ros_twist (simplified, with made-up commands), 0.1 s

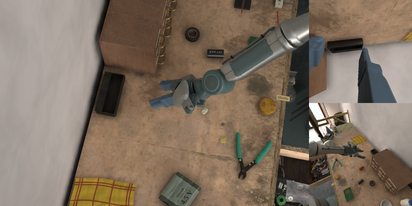R 305 724 116, 42 63 -66, -56 75 36, 68. Camera -223 1035 1644, 32 -19 -93, -55 -83 -2

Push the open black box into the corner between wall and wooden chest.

twist: {linear: {x: 0.027, y: 0.205, z: -0.048}, angular: {x: -0.23, y: -0.53, z: -0.27}}
gripper: {position: 0.068}
